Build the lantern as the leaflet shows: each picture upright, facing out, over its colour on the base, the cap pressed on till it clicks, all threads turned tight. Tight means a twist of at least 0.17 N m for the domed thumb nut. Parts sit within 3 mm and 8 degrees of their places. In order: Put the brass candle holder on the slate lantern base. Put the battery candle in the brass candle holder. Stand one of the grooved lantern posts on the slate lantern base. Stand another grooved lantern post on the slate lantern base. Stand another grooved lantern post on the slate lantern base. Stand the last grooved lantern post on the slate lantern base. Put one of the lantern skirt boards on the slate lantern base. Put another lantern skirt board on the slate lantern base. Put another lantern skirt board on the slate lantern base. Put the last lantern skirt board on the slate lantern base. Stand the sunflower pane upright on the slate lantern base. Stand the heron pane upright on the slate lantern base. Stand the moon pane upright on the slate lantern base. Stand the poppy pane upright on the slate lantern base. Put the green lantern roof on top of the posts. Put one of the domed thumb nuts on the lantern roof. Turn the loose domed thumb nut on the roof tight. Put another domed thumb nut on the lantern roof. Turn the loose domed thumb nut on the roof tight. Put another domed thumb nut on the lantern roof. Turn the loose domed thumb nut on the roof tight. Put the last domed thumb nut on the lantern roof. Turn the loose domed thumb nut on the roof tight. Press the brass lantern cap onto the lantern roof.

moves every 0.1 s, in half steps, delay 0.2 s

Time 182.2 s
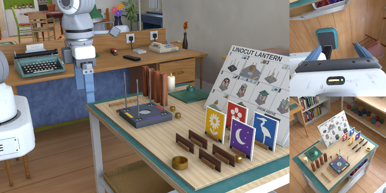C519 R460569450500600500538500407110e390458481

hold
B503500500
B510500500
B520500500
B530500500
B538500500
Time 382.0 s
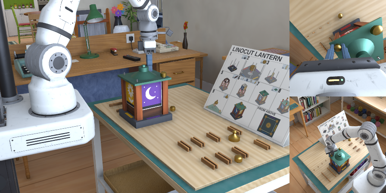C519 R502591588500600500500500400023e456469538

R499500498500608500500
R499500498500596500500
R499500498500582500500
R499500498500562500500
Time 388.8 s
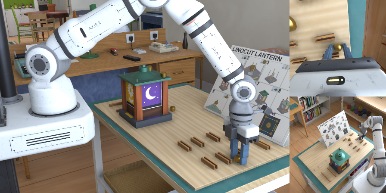C519 R568636476500600500540500408029e508507487

hold
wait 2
R498478501
R495454504500496500500
R483424515500482500500
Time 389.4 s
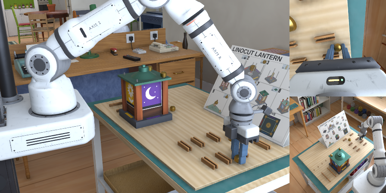C519 R568636476500600500540500408024e508507487

R469412529498464501500
R451420547498446501500
R439442556501434502500
R434456562501430502500
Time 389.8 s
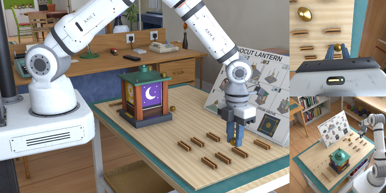C519 R564620480500600499555500417024e501496490

R434460562501428502500
R432460562500428500500
R434460562500428500500
R434460562501428502500
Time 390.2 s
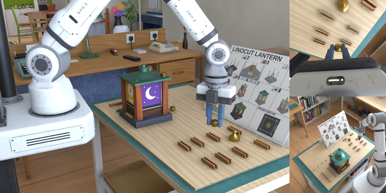C519 R550611493500600499589500454024e490483497

R434460562501426502500
R434460562501426502500
R434460562501428502500
R434460562501428502500
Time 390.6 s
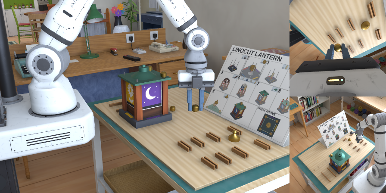C519 R536603505500600499600500505024e478474504

R434460562502428499500
R434460562502428499500
R434460562501428502500
R434460562501426502500
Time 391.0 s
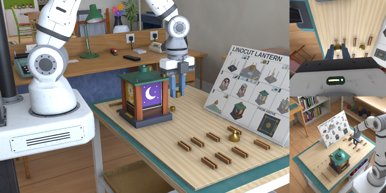C519 R521593520500600500581500559024e460464510

R434460562501426502500
R433460560501428502500
R434460562501428502500
R436460563502428501500
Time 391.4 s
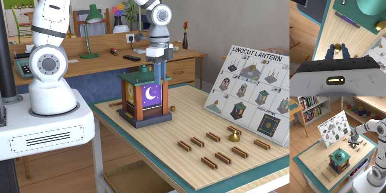C519 R509586531500600499545501589024e449461511

R436464561502430501500
R439488556501434502500
R447514550500442500500
R468534534501462502500
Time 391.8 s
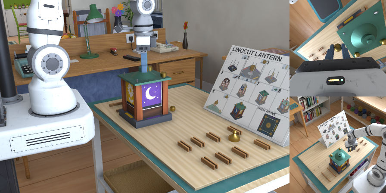C519 R495579543500600499496501600024e436458510

R487538514502484501500
R499528502
hold
hold
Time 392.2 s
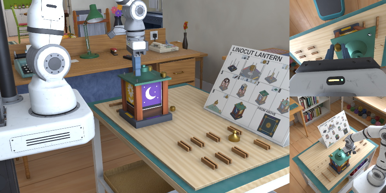C519 R489585549499600499473500596024e437458513

hold
R500510500
R500518500
R500522500
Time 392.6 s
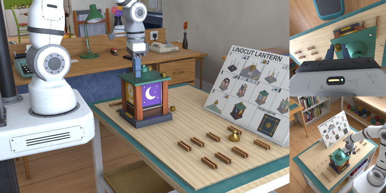C519 R490587549499600500473500596024e438459514

R500518500500508500500
R499512498500548500500
R500504500499592498500
R500504500498618501500
